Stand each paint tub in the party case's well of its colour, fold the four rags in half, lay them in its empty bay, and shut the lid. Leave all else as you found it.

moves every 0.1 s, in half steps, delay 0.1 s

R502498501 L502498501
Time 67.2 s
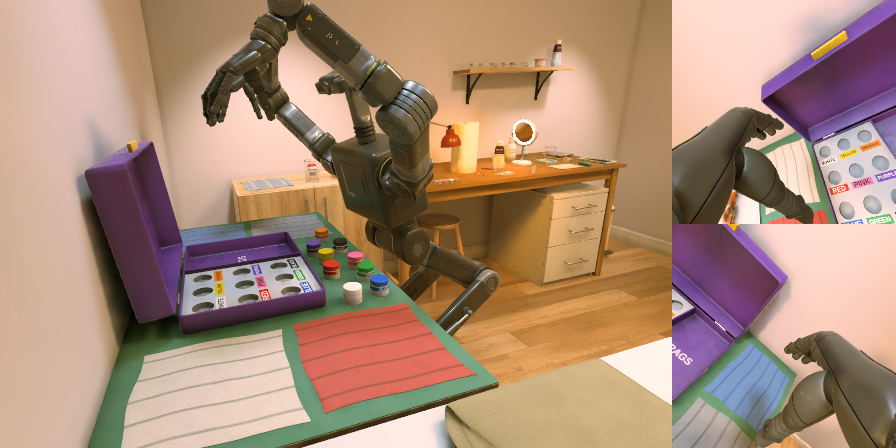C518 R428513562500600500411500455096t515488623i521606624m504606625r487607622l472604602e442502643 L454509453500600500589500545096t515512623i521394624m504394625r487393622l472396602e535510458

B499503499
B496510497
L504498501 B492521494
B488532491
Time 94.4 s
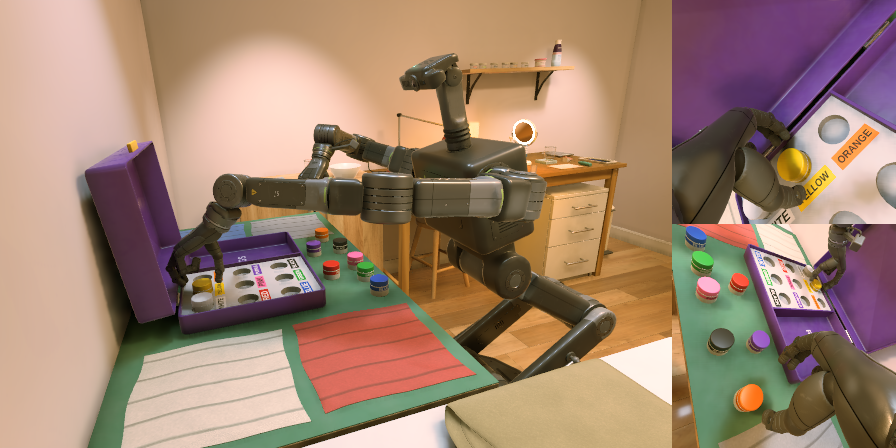C518 R484579549500600500454500411061t515509624i524585625m506585625r490540567l478539560e523550640 L422591452500600500600500505062t515491624i524415625m507415625r490460566l479461560e523545433

L543450517499502502500
L568464525499504502500
L585482531500506500500e542468436
L592494537501508498500
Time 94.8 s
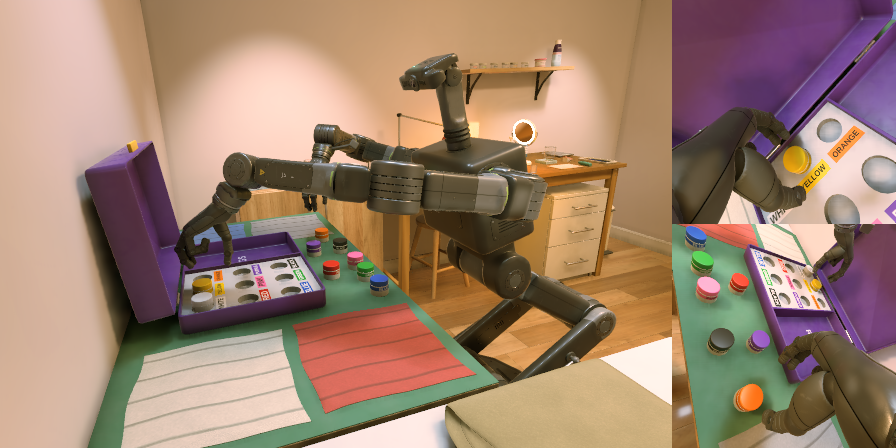C518 R484579549500600500454500411061t515509624i524585625m506585625r490540567l478539560e523550640 L431582456499600500600501503062t515492624i524414625m507414625r490460566l479461560e529538422

L596500540501508498500
L595500539501506498500
L596498540500506500500e535482464
L595498539500506500500e534476471
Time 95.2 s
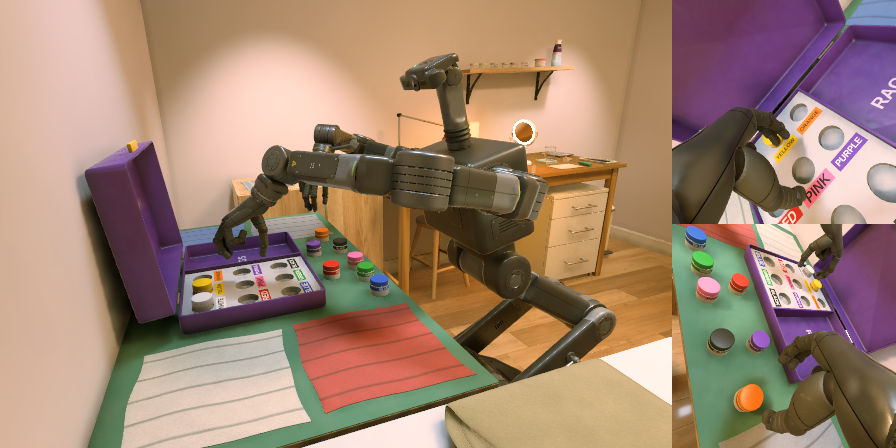C518 R484579549500600500454500411061t515509624i524585625m506585625r490540567l478539560e523550640 L450582464499600500600501498062t515492624i524414625m507414625r490460566l479461560e538534412

L596498538501508498500
L598498539501508498500
L595500539500506497500
L592500539500506497500e517482488
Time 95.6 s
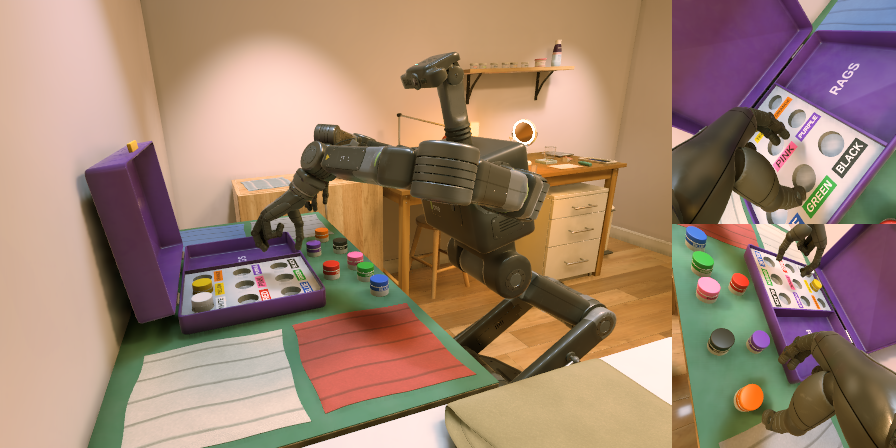C518 R484579549500600500454500411061t515509624i524585625m506585625r490540567l478539560e523549640 L470582472498600500600502493062t515492624i524414625m507414625r490460566l479461560e544531407

L592500539501506498500
L586506534500506500500
L572516528500506500500
L552534519
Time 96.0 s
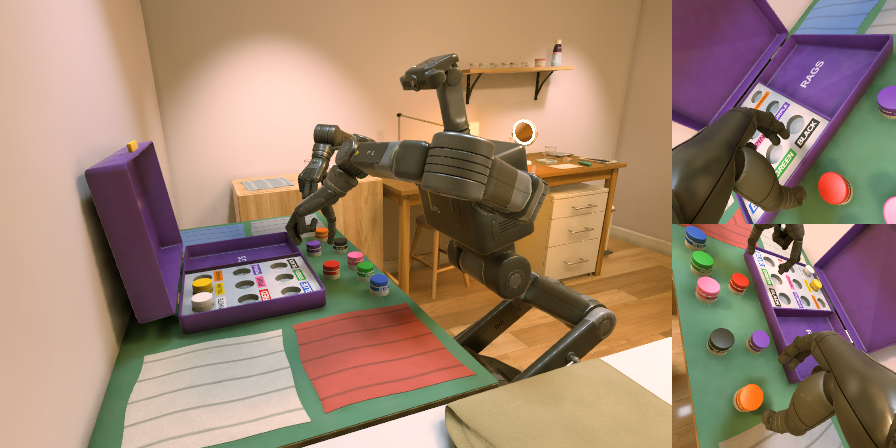C518 R484579549500600500454500411061t515509624i524585625m506585625r490540567l478539560e523550640 L487583480498600500599502489062t515492624i524414625m507414625r490460566l479461560e547529405

L531550513
L513556506e486524501
L506556502e487524500
L503546500e489522501
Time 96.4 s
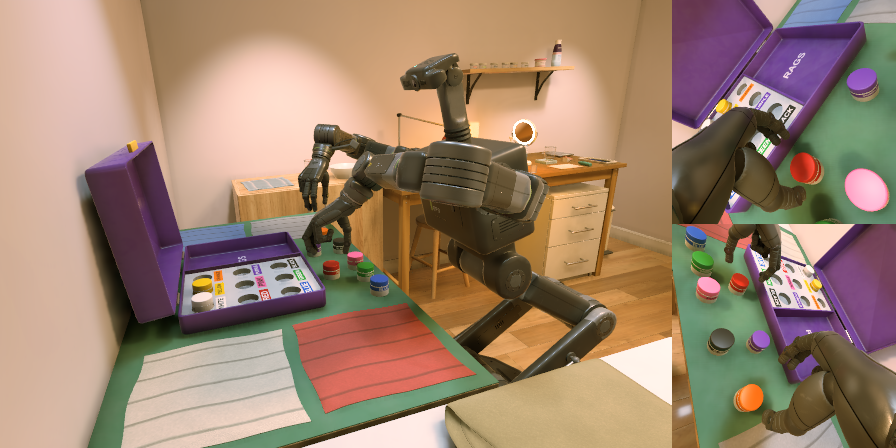C518 R483579549500600500454500411061t515509624i524585625m506585625r490540567l478539560e523550640 L493594483499600500599501488062t515492624i524414625m507414625r490460566l479461560e545533405

L504536498
L503520500
hold
L500506497
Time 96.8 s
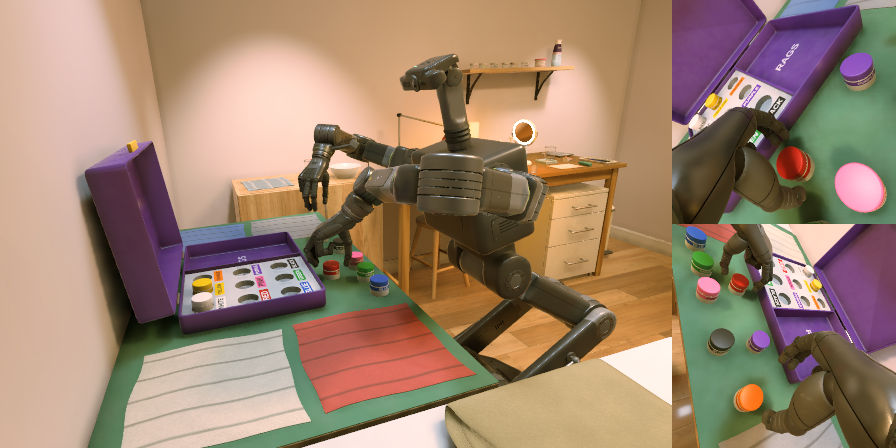C518 R484579549500600500454500411061t515509624i524585625m506585625r490540567l478539560e523550640 L493600483498600500599502488061t515492624i524414625m507415625r490460566l479461560e543536406

Lm499499501
Lm499498501
Lt500496500i500503500m499502501
Lt500490500i500508500m499508500
Lt500488500i500512500m500512500
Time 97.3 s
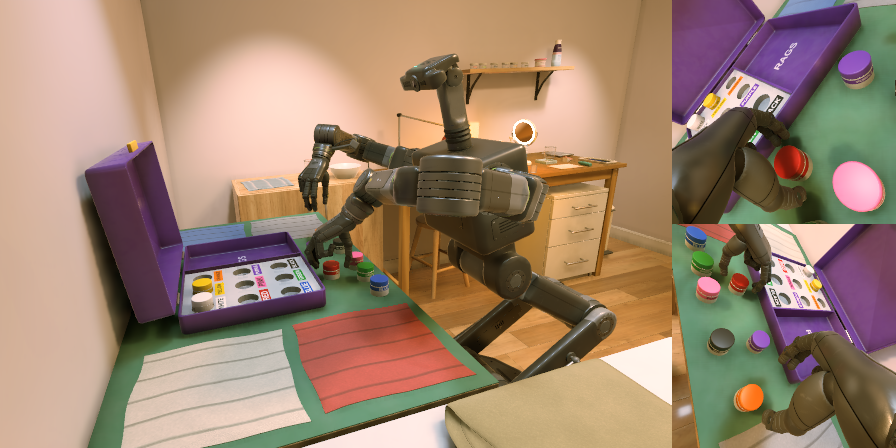C518 R484579549500600500454500411061t515509624i524585625m506585625r490540567l478539560e523550640 L493600483499600500599501488058t515490624i524416625m507418626r490460566l479461560e543537405

Lt500489500i500512500m500512500
Lt500490500i500512500m500505500
Lt500496500i500505500m500506500
Lt500499500i499501500m500503499
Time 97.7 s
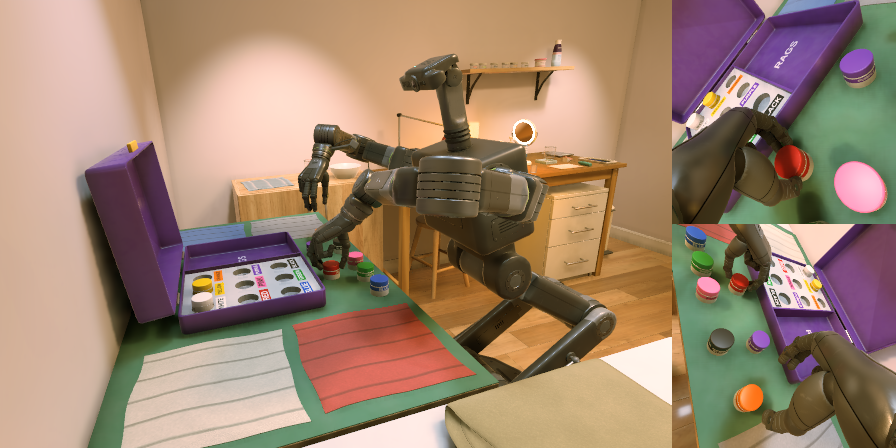C518 R484579549500600500454500411061t515509624i524585625m506585625r490540567l478539560e523550640 L493601482499600500599501488036t515480625i524428626m506428626r490460566l479461560e543536405

L503498500t501493498i499504499m500506498r500500498l500500498
Lt501488497i499505498m500506497r500500497
Lt501487497l501500497
Lt501486497i499507498m500507498r500500497
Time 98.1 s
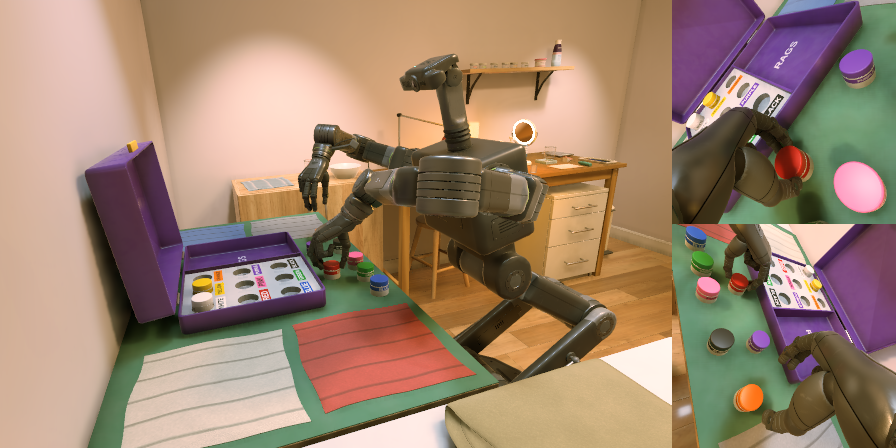C518 R484579549500600500454500411061t515509624i524585625m506585625r490540567l478539560e523550640 L493601483499600500599501488035t515480624i524429625m506430625r490460564l479461558e543536405

Li499507499r500500497l501499497
Lt501486497m500508498
Li499508499r500500497l500500498
L503492500t501485497r500500497l500500498
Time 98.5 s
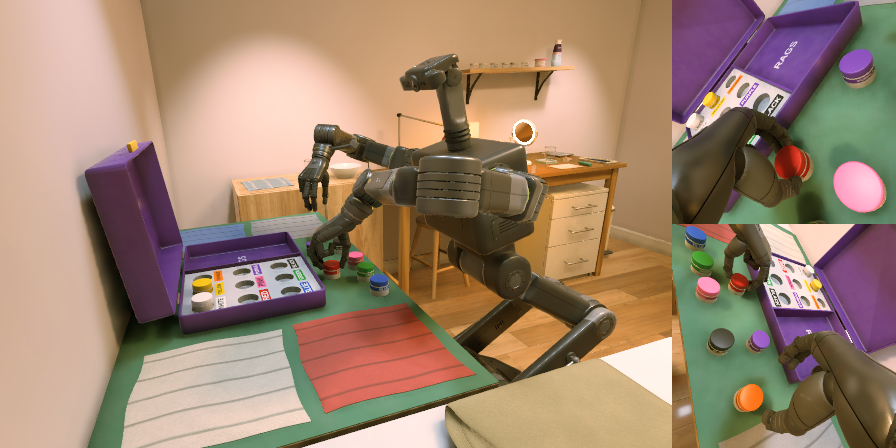C518 R484579549500600500454500411061t515509624i524585625m506585625r490540567l478539560e523550640 L493601483499600500599501488035t515479624i524429625m506430625r490460561l479460555e543536405

L503482500l500500498
L501468498t501484497r500499498l500499498
L501454498m500508498l500499498
L499440494i499508498
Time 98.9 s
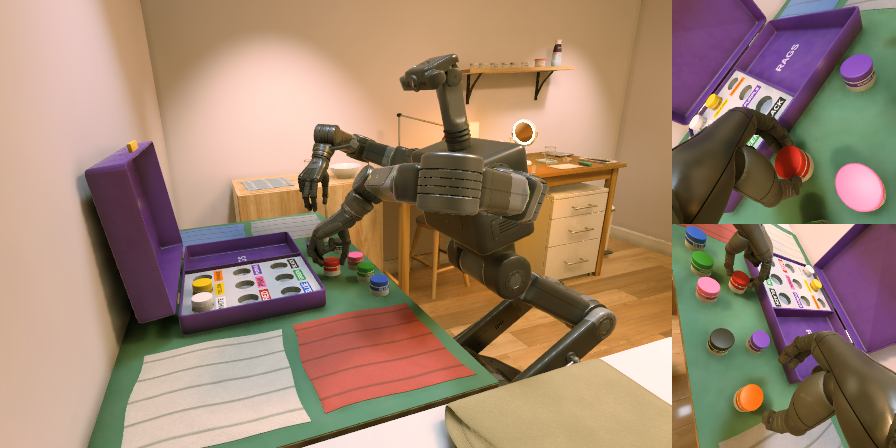C518 R484579549500600500454500411061t515509624i524585625m506585625r490540567l478539560e523550640 L493596483499600500599501488034t515479624i524430625m506430625r490460558l479460553e544534405

L493424489t501483496m499509497r499499499l500499499e520462498
L476428475i499509498l500499499e524468496
L456448456500498500500r499499499e522484489
L439474439501496498500r500498499
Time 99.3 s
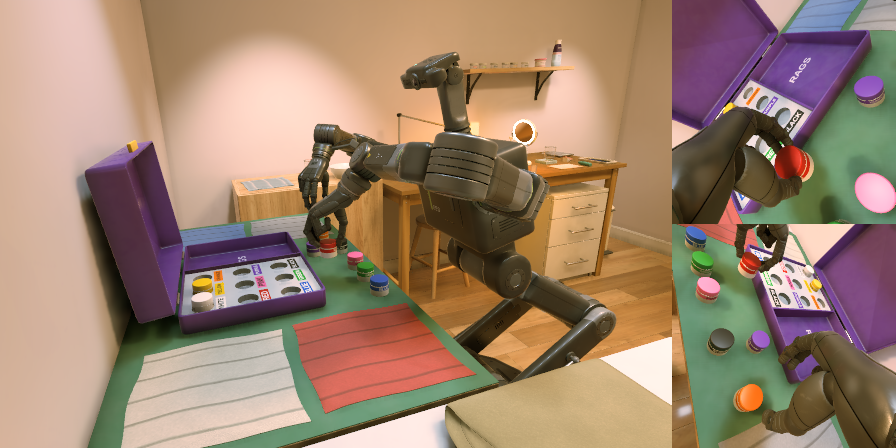C518 R484579549500600500454500411061t515509624i524585625m506585625r490540567l478539560e523550640 L489583479499600500599501488034t515479624i524430625m506431625r490459557l478458551e549528404

L429486432
L428496430500496500500
L431498430
L431496430499496502500e497512497
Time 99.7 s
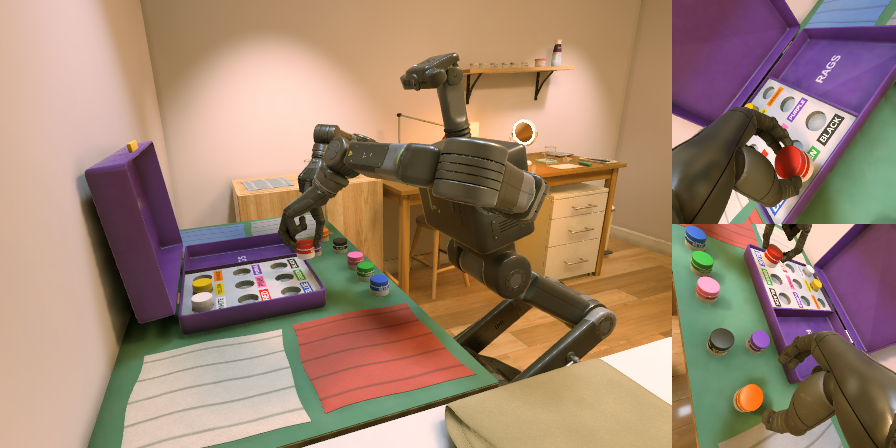C518 R483579549500600500454500411061t515509624i524585625m506585625r490540567l478539560e523550640 L475581465500600500600500491034t515479624i524430625m506431625r490457556l478458551e550532402

L429498432500496500500
L431498433500494500500
L432500434
L439500439500496503500t500482496
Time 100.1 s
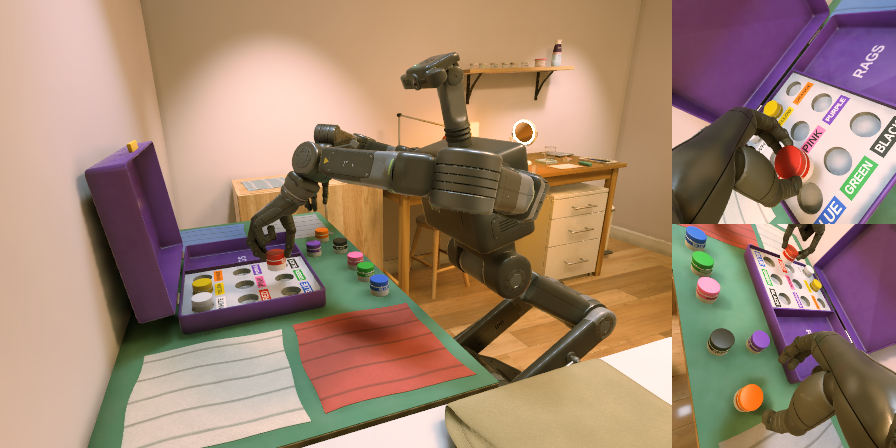C518 R484579549500600500454500411061t515509624i524585625m506585625r490540567l478539560e523550640 L460581451501600500600499494034t515479624i524430625m506431625r490457556l478458551e547535403

L447508448500496503500
L464518462e485512509
L481534479
L495538493
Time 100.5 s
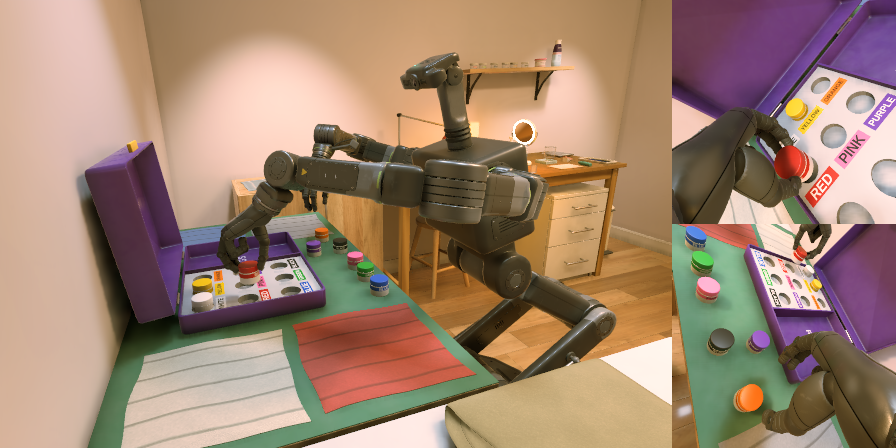C518 R484579549500600500454500411061t515509624i524585625m506585625r490540567l478539560e523550640 L449584442500600500600500496034t514479624i524430625m506431625r490457556l478458551e544539404

L501532498
L503518500
L503506500
L503500500
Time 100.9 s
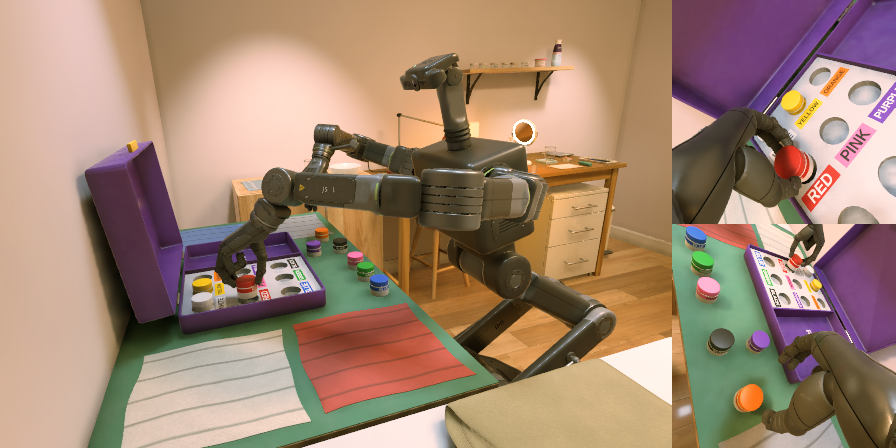C518 R484579549500600500454500411061t515509624i524585625m506585625r490540567l478539560e523550640 L449590442500600500600500496034t514479624i524430625m506431625r490457556l478458551e544541404

hold
hold
L503504497
L503510497
L503514500
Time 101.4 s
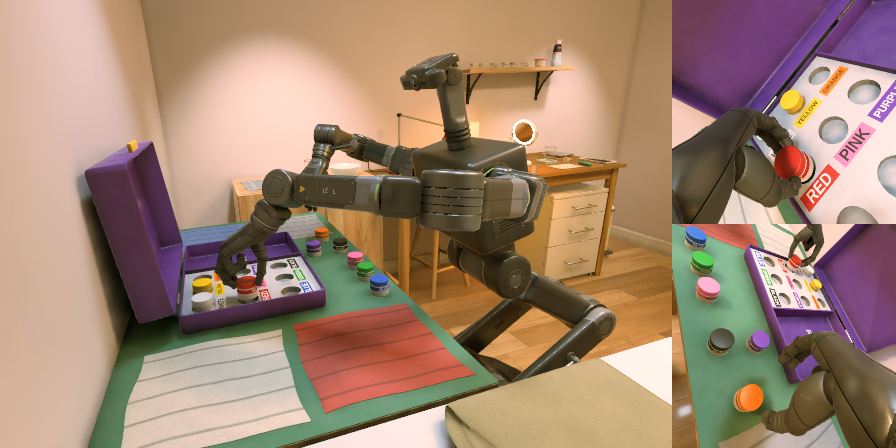C518 R484579549500600500454500411061t515509624i524585625m506585625r490540567l478539560e523550640 L449591441500600500600500496034t514479624i524430625m506431625r490457556l478458551e544542403

L503514500
L503514500
L501512498
L503506500
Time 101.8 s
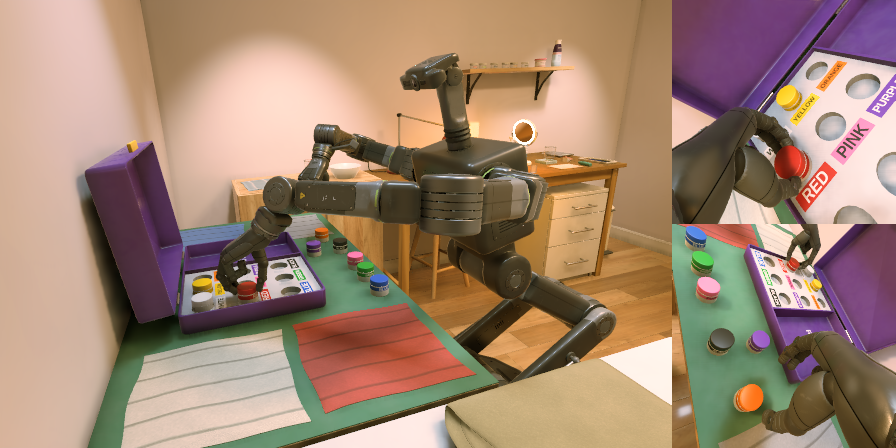C518 R484579549500600500454500411061t515509624i524585625m506585625r490540567l478539560e523550640 L449594441500600500600500496034t514479624i524430625m506431625r490457556l478458551e544543403

hold
L503498500
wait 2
Lt501491499i499505499m500504499
Lt501500500i500501500m500501500
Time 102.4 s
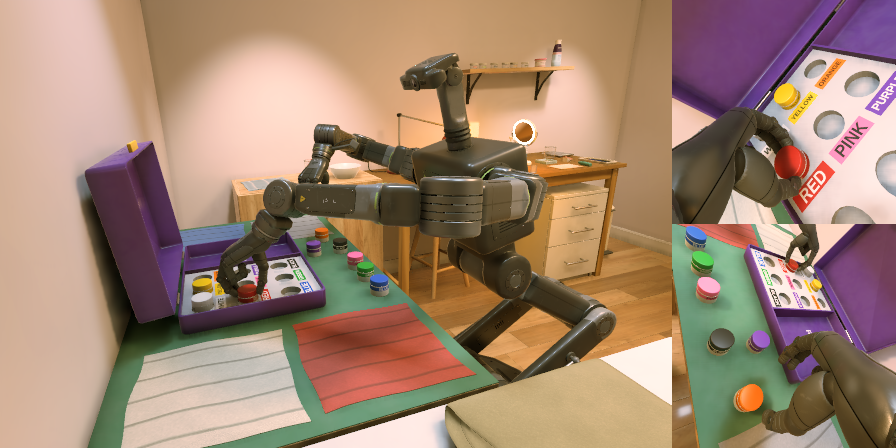C518 R484579549500600500454500411061t515509624i524585625m506585625r490540567l478539560e523550640 L449595441500600500600500496034t514479624i524430625m506430625r490457556l478458551e544543403

Lt500501500i500499500m500499500
Lt500501500i500498500m500498500
Lt500501500i500497500m500497500
Lt500502500i500497500m500497500
Lt500507500i500493500m500492500r500501504l500501503
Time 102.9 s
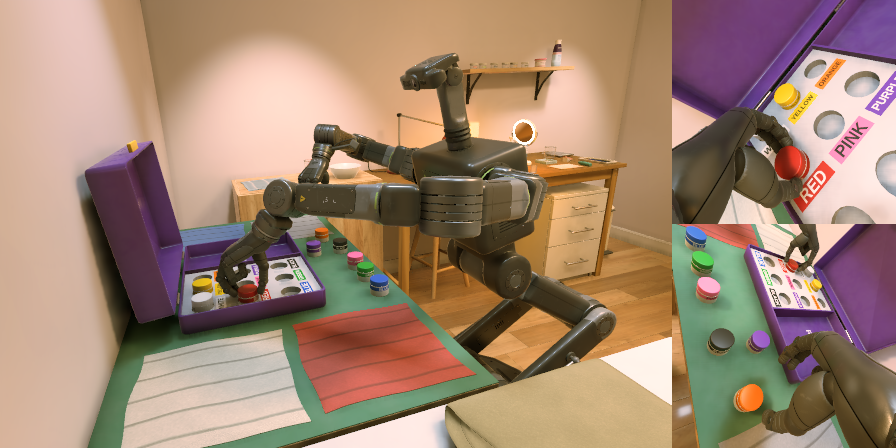C518 R484579549500600500454500411061t515509624i524585625m506585625r490540567l478539560e523550640 L449595441500600500600500496040t515482624i524427625m506427626r490457556l478458551e544543403

Lt500506500
Lt500503500r500502507l501502506
Ll500501503
Lm501499500r500500503l500500503
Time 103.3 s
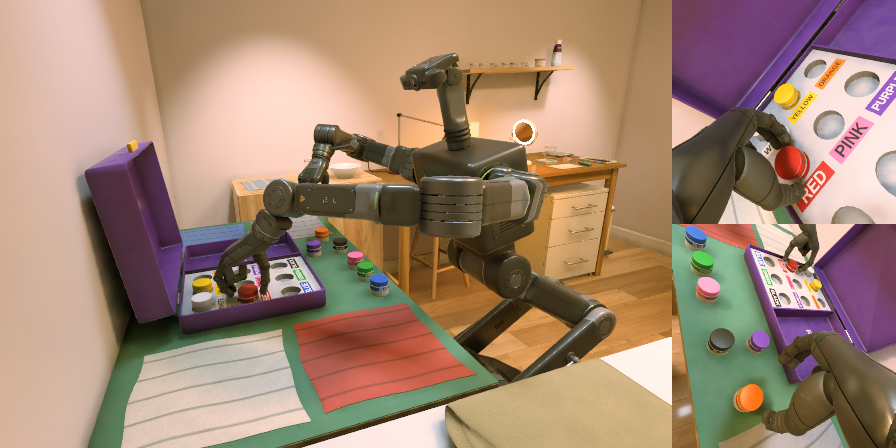C518 R484579549500600500454500411061t515509624i524585625m506585625r490540567l478539560e523550640 L449595441500600500600500496051t515487624i524421625m506420626r490459562l478460556e544543403

Lr500500502l500500502
Lt500499500r500500502
hold
Ll500500501
L501496498t500502500i499497500m500498500r500501501
L501488498t500505500i499494500m500495500
L503476500l501501501
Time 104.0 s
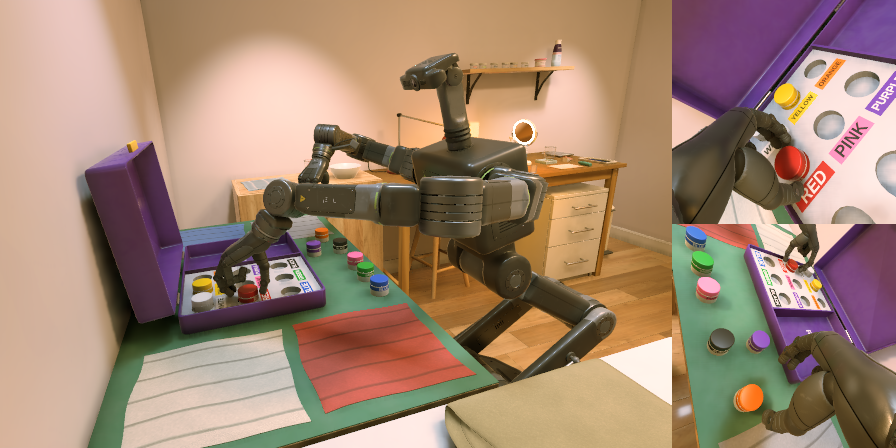C518 R484579549500600500454500411061t515509624i524585625m506585625r490540567l478539560e523550640 L449595441500600500600500496053t515487624i524419625m507419626r490460565l478460559e544543403

L504458501
L507446504e505472504
L525448520500504500500
L547458541498508499500
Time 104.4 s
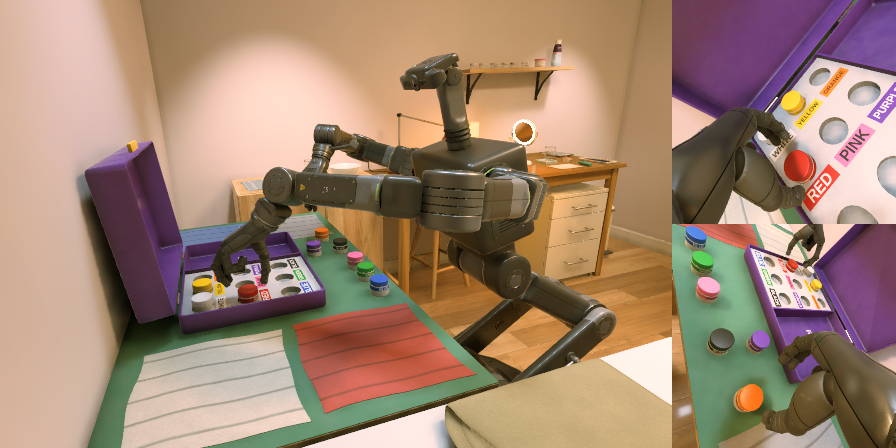C518 R484579549500600500454500411061t515509624i524585625m506585625r490540567l478539560e523550640 L450587442500600500600500496061t514491624i523415625m507415626r490460566l479461559e545538403

L565474556498510499500
L574490564500512500500
L579498568501514498500e519486490
L579498568501514498500e516484493
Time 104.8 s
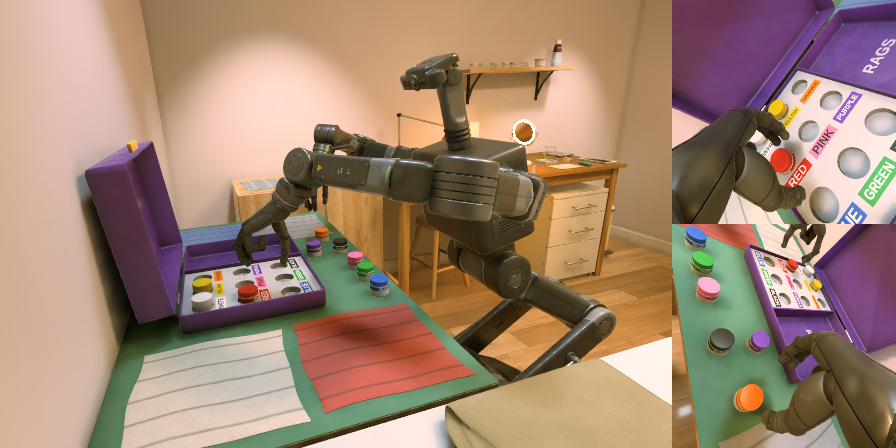C518 R484579549500600500454500411061t515509624i524585625m506585625r490540567l478539560e523550640 L463583454500600500599500488061t514491624i523415625m507415626r490460566l479461559e549535401

L578498569501512498500e510486498
L578498569500512500500e504490501
L579498570500514500500e502486504
L579498568500514500500e499484507
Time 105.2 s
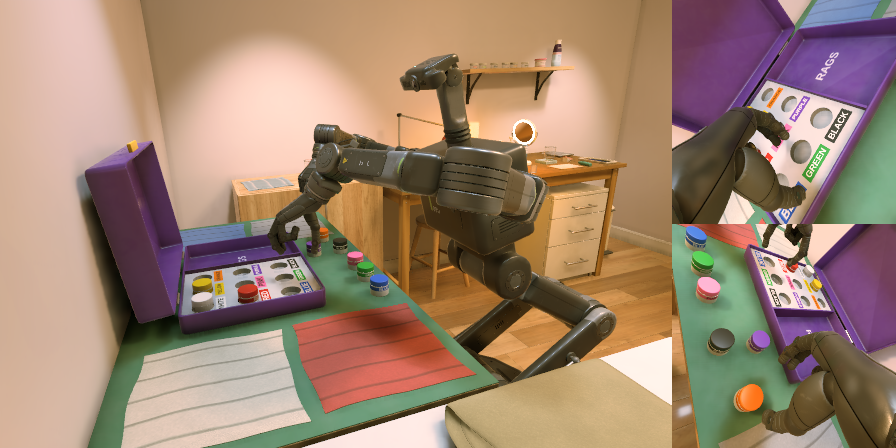C518 R484579549500600500454500411061t515509624i524585625m506585625r490540567l478539560e523550640 L479582469500600499598500479061t514491624i523415625m507415626r490460566l479461559e551532400

L579500568501512498500e494486511
L578498569501512498500e490482515
L576498568501514498500e485482521
L575500567500514497500e480480528
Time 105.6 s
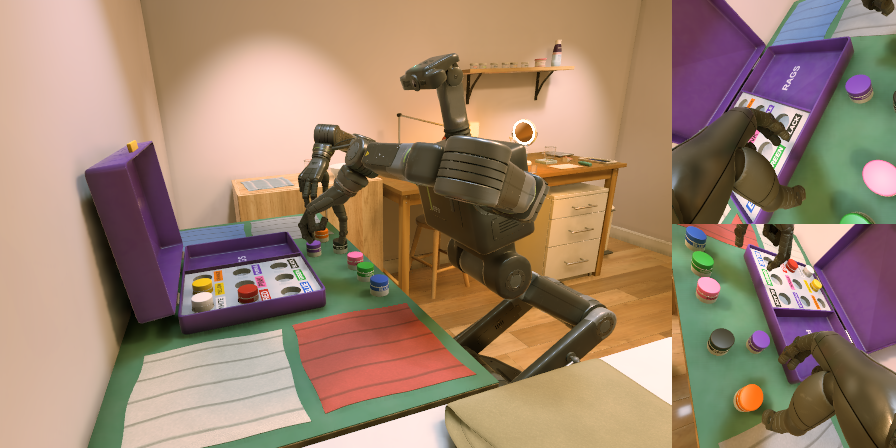C518 R484579549500600500454500411061t515509624i524585625m506585625r490540567l478539560e523550640 L495583483500600500595500470061t514491624i523415625m507415626r490460566l479461559e550528403

L567510557500512500500
L554524547500510500500
L536540529
L521552515
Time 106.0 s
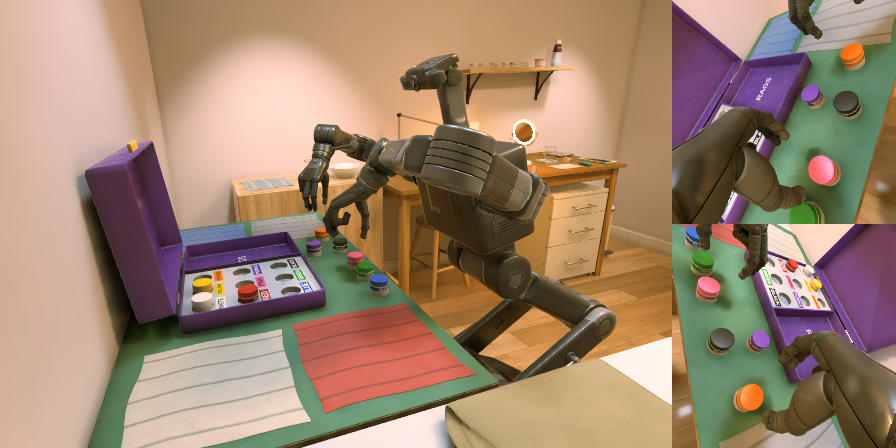C518 R484579549500600500454500411061t515509624i524585625m506585625r490540567l478539560e523550640 L507586494500600499593500463061t514491624i523415625m507415626r490460566l479461559e545528408

L511558506
L504554501e483528502
L501542498
L504528498
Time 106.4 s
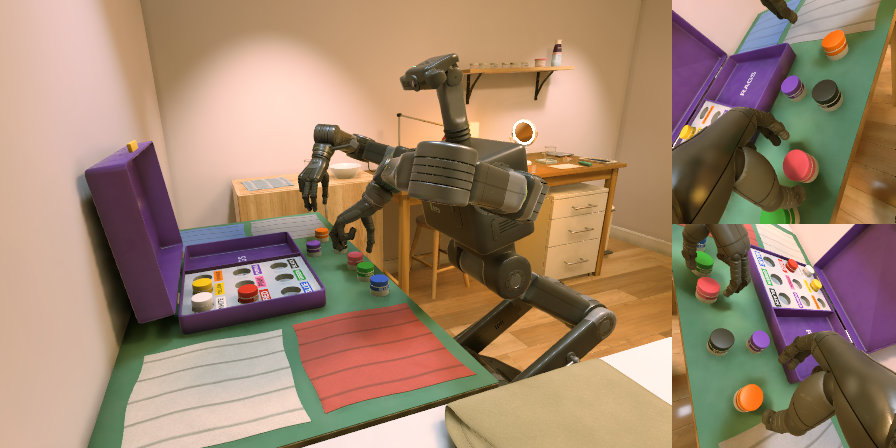C518 R483579549500600500454500411061t515509624i524585625m506585625r490540567l478539560e523550640 L508598496500600499593499463061t514491624i523415625m507415626r490460566l479461559e541533409

L503514500
L501504498
hold
hold
